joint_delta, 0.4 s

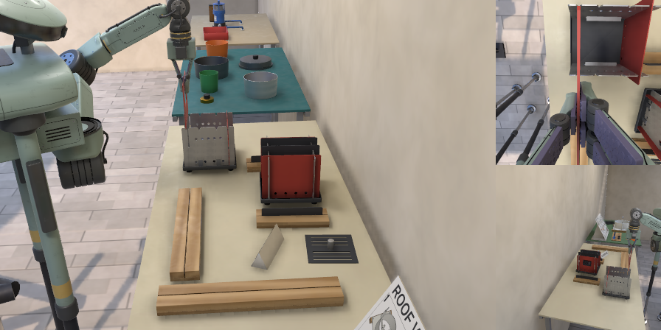R joints -79 113 62 91 -117 -115 93, 619 210 294, -1 -1 -100, 89 -46 0, 1. Torso joints 616. Base. Camera -16 -1260 805, 45 77 -45, 86 -51 -2

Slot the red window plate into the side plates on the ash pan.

R515494546416555507595499
